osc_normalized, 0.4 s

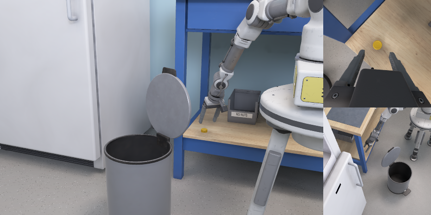R 428 -530 73, 28 -37 -89, -80 -61 0, 60. Camera 117 918 607, 33 -89 -31, -94 -35 0

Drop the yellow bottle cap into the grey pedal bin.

[-0.004, -0.006, -0.010, 0.000, 0.000, 0.000, -0.50]
